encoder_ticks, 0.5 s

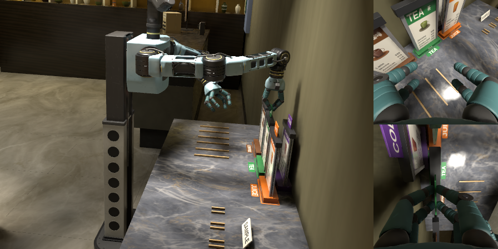R joints 91 13 -81 47 86 -98 -146, 609 -127 299, -2 1 -100, -100 1 2, 0, tips 18 -7 130, 19 6 130, -19 7 131, -19 -7 131. L joints 66 45 -87 139 -148 66 -33, 394 -2 240, 52 -48 -71, -68 -73 0, 63, tips 18 40 124, 19 -40 124, -19 -40 123, -19 40 124. Torso joints 733. Base. Camera 374 -1791 782, -8 94 -34, 99 10 5
3088,2200,1128,2583,3021,929,387,0,18,-7,130,19,6,130,-19,7,131,-19,-7,131,2804,2557,1062,3633,367,2801,1672,63,18,40,124,19,-40,124,-19,-40,123,-19,40,124,733,0,0,2048

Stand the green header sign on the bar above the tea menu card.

3074,2203,1126,2589,3015,942,389,0,18,3,126,19,-11,121,-19,-13,120,-19,14,119,2804,2557,1062,3632,367,2801,1672,63,18,40,124,19,-40,124,-19,-40,123,-19,40,124,733,0,0,2048
